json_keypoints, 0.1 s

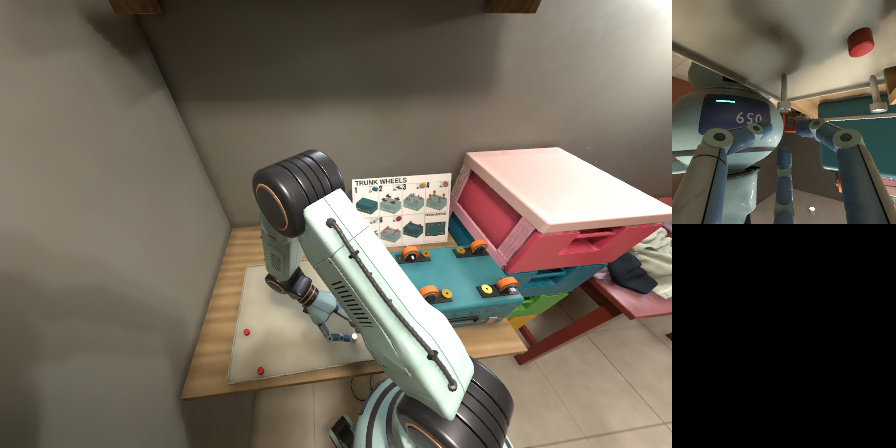R 214 -29 93, -72 -39 -58, 16 -90 40, 32, tips 0 -24 147, 21 12 147, -20 12 146. Base. Camera 38 160 757, 58 -44 -69, -60 -80 0
{"arm": {"points": [300.4, 17.2, 162.5, 210.1, -5.9, 82.5, 218.4, -52.6, 103.5], "thumb": [0.0, -23.9, 146.8], "index": [20.8, 12.0, 146.7], "middle": [-20.5, 12.2, 146.3]}, "base": [0.0, 0.0, 0.000]}

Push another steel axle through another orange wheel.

{"arm": {"points": [299.3, 16.5, 159.6, 209.1, -6.5, 79.6, 217.3, -53.2, 100.5], "thumb": [0.0, -24.0, 146.8], "index": [20.6, 11.7, 146.7], "middle": [-20.5, 12.3, 146.3]}, "base": [-0.1, 0.0, 0.000]}
